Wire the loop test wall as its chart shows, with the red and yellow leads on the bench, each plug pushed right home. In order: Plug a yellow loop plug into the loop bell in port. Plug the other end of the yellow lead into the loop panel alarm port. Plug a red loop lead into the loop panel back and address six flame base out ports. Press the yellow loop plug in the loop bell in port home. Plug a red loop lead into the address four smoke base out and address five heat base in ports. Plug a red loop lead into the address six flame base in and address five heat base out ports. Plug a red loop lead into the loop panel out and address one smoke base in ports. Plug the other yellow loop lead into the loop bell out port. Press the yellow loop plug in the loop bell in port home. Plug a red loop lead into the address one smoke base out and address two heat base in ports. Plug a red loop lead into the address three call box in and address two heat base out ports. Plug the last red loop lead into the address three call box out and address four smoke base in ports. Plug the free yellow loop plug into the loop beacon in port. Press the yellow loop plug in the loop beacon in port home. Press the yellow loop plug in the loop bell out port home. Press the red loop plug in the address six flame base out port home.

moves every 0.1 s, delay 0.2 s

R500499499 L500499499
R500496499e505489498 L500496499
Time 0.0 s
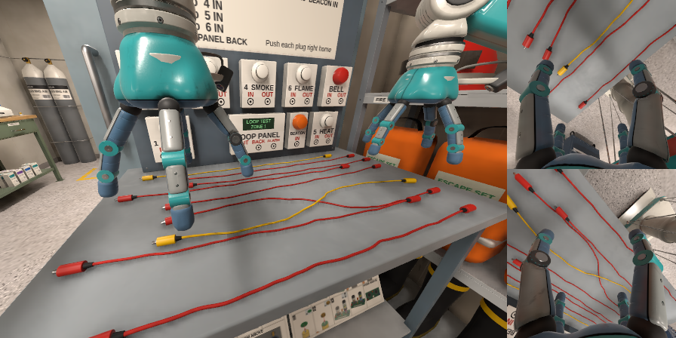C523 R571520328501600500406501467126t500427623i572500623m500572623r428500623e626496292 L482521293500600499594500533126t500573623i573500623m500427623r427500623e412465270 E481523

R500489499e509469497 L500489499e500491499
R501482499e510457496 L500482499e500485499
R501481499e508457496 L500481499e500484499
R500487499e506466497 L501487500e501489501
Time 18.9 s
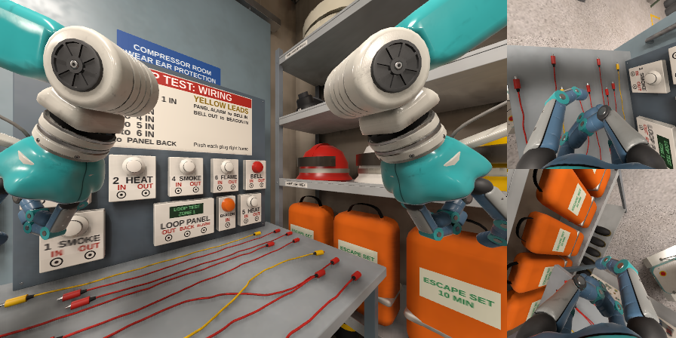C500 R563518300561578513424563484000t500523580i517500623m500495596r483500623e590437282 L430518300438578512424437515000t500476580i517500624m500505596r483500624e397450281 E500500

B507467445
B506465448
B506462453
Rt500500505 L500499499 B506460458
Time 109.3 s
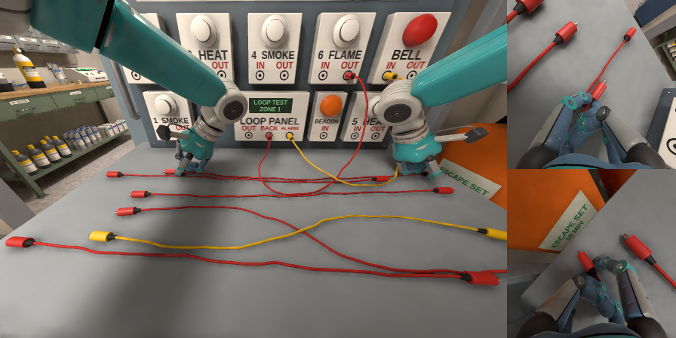C532 R607558339563577500423563501000t500523579i514500624m500495596r487500624e602471291 L453558341437577499423437499000t500476580i508500624m500505596r492500624e445479295 E500532

hold
Ri496500499r504500499
Ri494500498r506500498
Ri491500497r508500497
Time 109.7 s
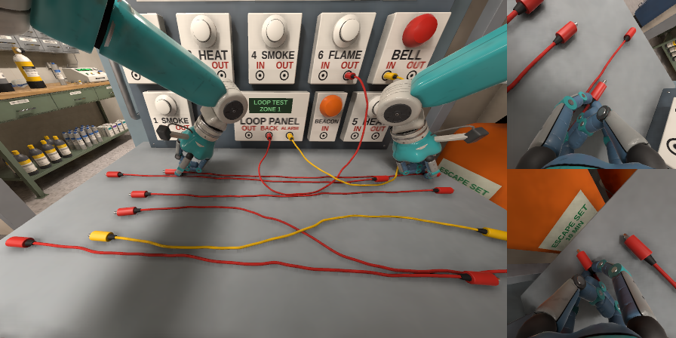C532 R607558339563577500423563501000t500524580i509500624m500495596r491500624e602471291 L453558341437577499423437499000t500476579i508500624m500505596r492500624e445479295 E500532

Ri491500497r509500497
Rt500499504i490500496r510500496
Ri489500494r512500494
Rr511500494
R500499499
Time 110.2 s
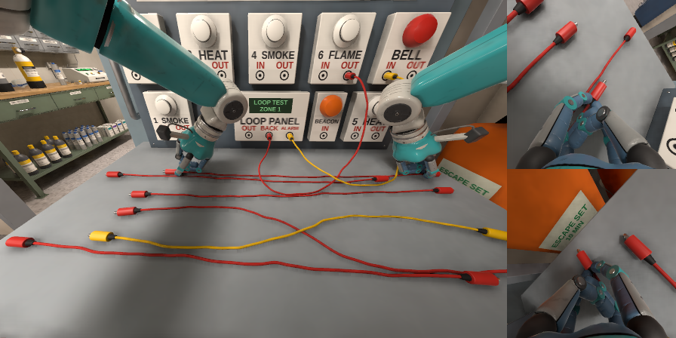C532 R607558339563577500423563501000t500523579i508500625m500495596r492500625e602471291 L453558341437577499423437499000t500476580i508500624m500505596r492500624e445479296 E500532

R500497497 L500497497
R499494494 L500494494
R498488488 L501488489500501499500e493481503
R496483482500499500500 L502483483501502499500
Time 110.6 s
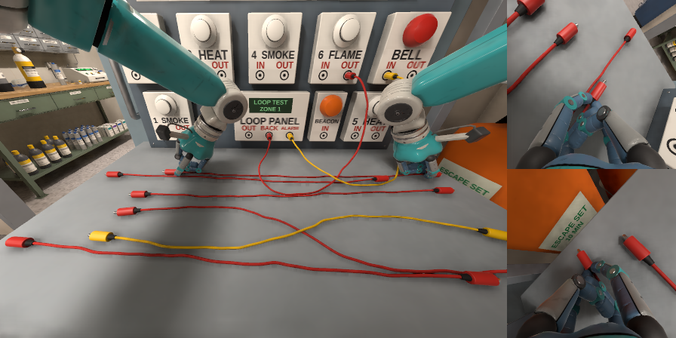C532 R607557338563577499423563501000t500523579i508500624m500494596r492500625e603470290 L453557340437577499423437499000t500476580i508500624m500505596r492500624e444477296 E500532

R493481473499497500500 L502480473501503499500
R489480463498494498500 L501480463501505499500
R485481454497492497500 L500481455502508498500
R482482447497489497500e510480491 L500482447503511497500e481464497
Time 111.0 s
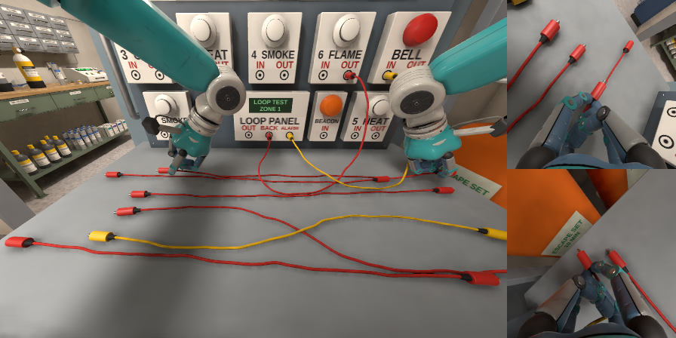C532 R604550327564577502423564496000t500523579i508500624m500494597r492500625e609462287 L454550329438578503422438502000t500476580i508500624m500505596r492500624e437464297 E500532

R481484445497488497500e504482494 L501483445503513496500e487466495
R480485447496487496500 L502484447503514496500e491474495
R480487458495485496500 L507484458503515496500e498479495
R479489473494483495500 L513482473504516496500
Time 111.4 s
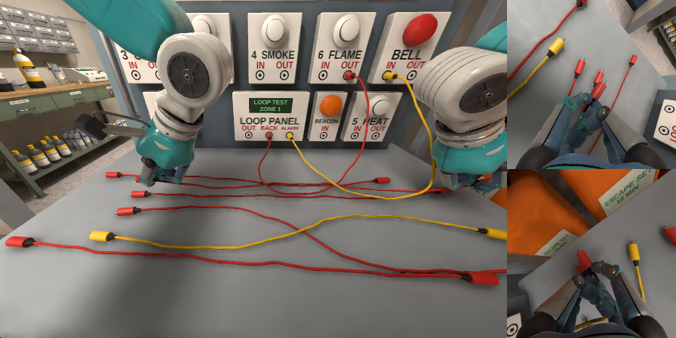C532 R596543305567574510429567480000t500523579i508500624m500494596r492500625e611454284 L455543308444581519420442514000t500476580i508500624m500505596r492500624e430450295 E500532

R480493491494480494500 L522480491504519496500
R480496507493478494500 L529479507505521495500
R480497517493476494500 L533479517505522494500
R481497522493475493500 L535479522505522494500
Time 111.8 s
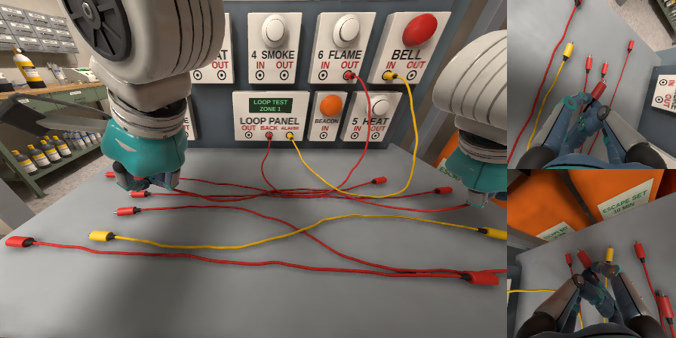C532 R588540300568570523444569455000t500523579i508500624m500494596r492500625e604452288 L464535304458582538422446532000t500476580i508500624m500505596r492500624e433442293 E500532

R481497524493475493500 L536479524506522494500
R481498524493475493500 L536479524507523494500
R481498524493475494500 L536478525507523494500
R481497524493475494500 L537477526506522494500e499491496
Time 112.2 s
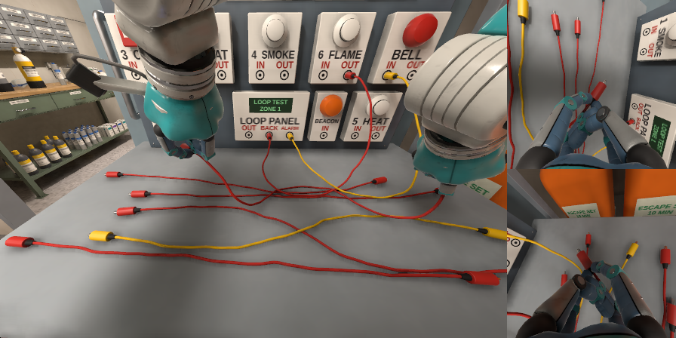C532 R579539311562567541472568432000t500523579i508500624m500494596r492500625e596451291 L479527314481581555432449552000t500476580i508500624m500505596r492500624e433437291 E500532

R481497523493475493500 L538476527506522494500e500491496
R482498523493475493500 L539476527506522494500e499496498
R485499526494477494500 L540476528506521494500
R490499529495480495500 L540476529506521494500
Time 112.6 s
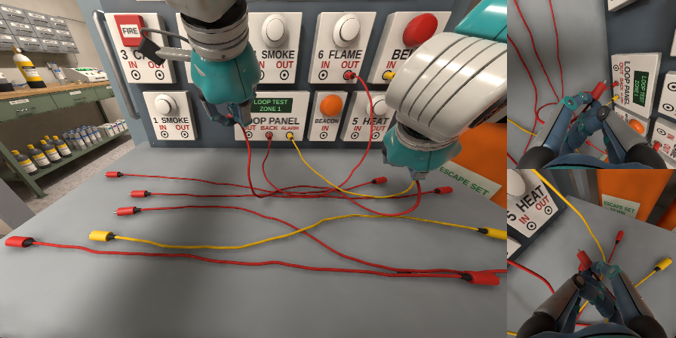C532 R571539322551566555506561421000t500523579i508500624m500494596r492500625e591448292 L496517326507577564447449568000t500476580i508500624m500505596r492500624e433434290 E500532

R498501533496485496500e507504499 L538478529505520495500
R507504537497490498500e515509498 L534480531505518495500
R513507540498495499500 L527484532504514496500
R516507541 L518488533503510497500
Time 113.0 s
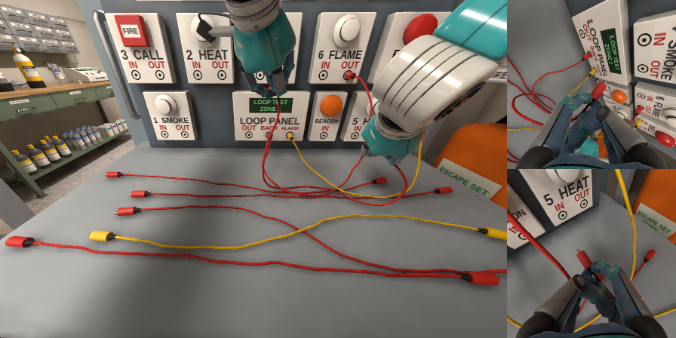C532 R569540336541567562528555421000t500523579i508500624m500494597r492500625e593449292 L513508340532570564464447577000t500476580i508500624m500505596r492500624e434436290 E500532

R512506536 L509493531502505498500
R508506529 L504496528501502499500
R504504521 L501498519
R502501513 L500498512
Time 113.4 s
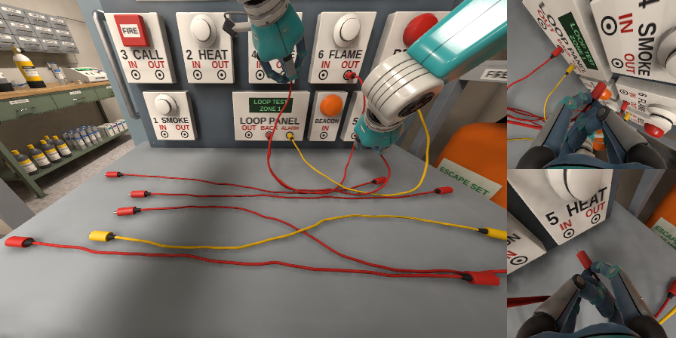C532 R575544352541567562530554421000t500523579i508500624m500494596r492500625e593453293 L519506353540568562470446578000t500476580i508500624m500505596r492500624e437439292 E500532

R500500506 L499498506
hold
L500499499
hold
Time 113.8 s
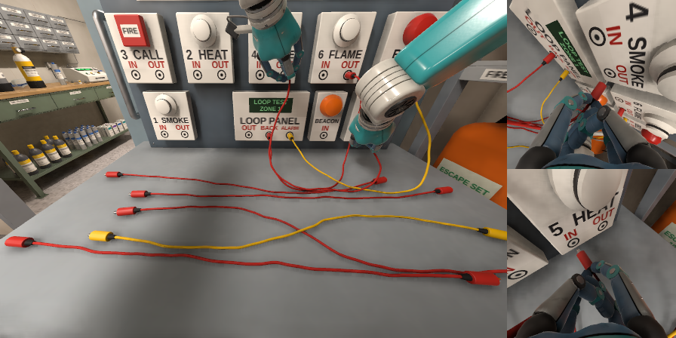C532 R575545356541567562530554421000t500523579i508500624m500494596r492500625e592455293 L519505357540568562470446578000t500476580i508500624m500505596r492500624e438441292 E500532

hold
R501498502502499500500 L500499502501499500500
R501498505503499500500e506506499 L501499506502498500500
R501499507503499500500e507509499 L501500509502498500500
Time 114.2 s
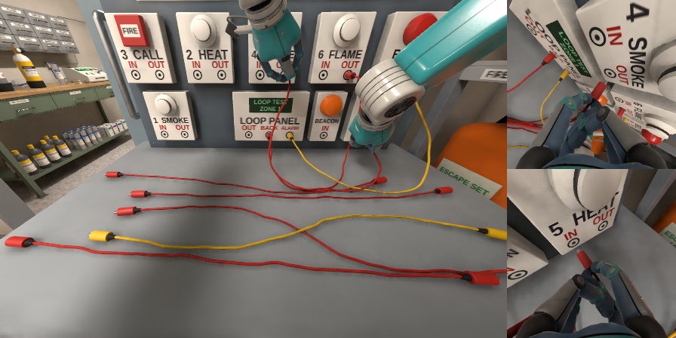C532 R575545357540567563530555422000t500523579i508500624m500494596r492500625e592455293 L519506357540567563470445578000t500476580i508500624m500505596r492500624e438441292 E500532

R501499508e503507500 L501500509502498500500
R500498506e502505500 L500499507
R499497504e501503500 L500498504
R501498502e500501500 L499498503
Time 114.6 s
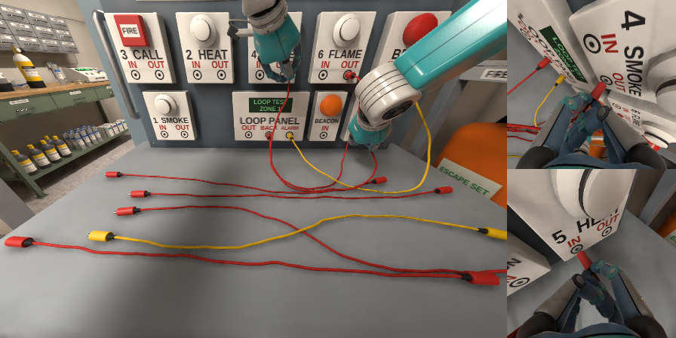C532 R575545360540565565531557424000t500523579i508500624m500494596r492500625e594458293 L519506361538566565468444576000t500476580i508500624m500505596r492500624e441443293 E500532

Rt500500506i499500499r501500499
Rt500500505i498500498r501500498
R500499501t500500504
Ri496500497r502500498
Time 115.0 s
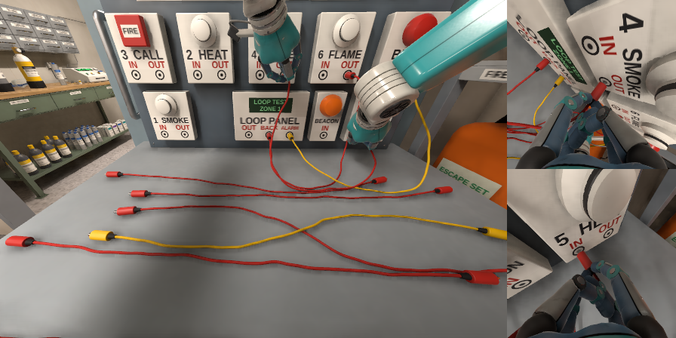C532 R575544361539565565531557424000t500523579i509500624m500494597r491500624e594458293 L519506362538566565468443576000t500476580i508500624m500505596r492500624e441443293 E500532

Ri494500496r505500497 L500498501
Rt500500505i493500496r507500497
Ri492500496r509500496
hold
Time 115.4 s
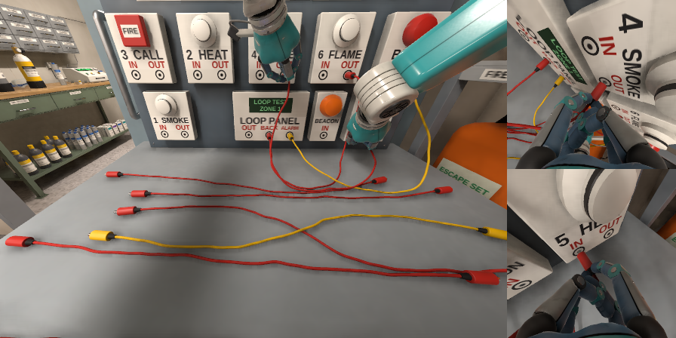C532 R575544361540565565531557424000t500523579i508500623m500494596r491500623e594459293 L519506362538566565468443576000t500476580i508500624m500505596r492500624e441443293 E500532

R501499502 L499496503
R501499505 L498495504
R501499508t500500506i497500500r503500500 L499496508
R501499510t500500505i496500500r504500499 L499497511
